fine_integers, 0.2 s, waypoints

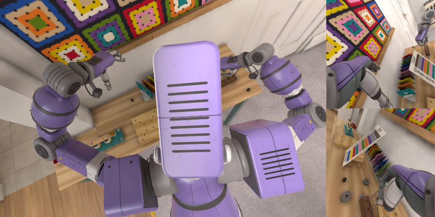R 465 -251 132, 4 5 -100, 52 85 7, 0, tips 18 37 105, 20 53 108, 6 44 68, -10 40 60. L 441 197 406, 17 0 -98, -81 58 -14, 96, tips 15 12 123, 21 -106 124, 4 -106 125, -13 -107 122. Base. Camera 59 5 926, 36 8 -93, -19 -97 -16
46539,-25146,13229,8485,29959,1004,0,1768,3707,10547,1964,5331,10769,646,4392,6817,-953,4040,5989,44069,19747,40630,-13749,26493,-1191,9600,1509,1202,12308,2108,-10566,12424,399,-10619,12530,-1252,-10691,12154,0,0,0

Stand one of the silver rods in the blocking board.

45284,-23175,15729,8094,30076,1009,0,1863,4336,10234,2000,4638,10440,646,4392,6517,-953,4140,5689,44060,19750,40631,-13749,26493,-1193,9600,1509,1202,12308,2108,-10565,12424,400,-10619,12530,-1252,-10691,12154,0,-1,0
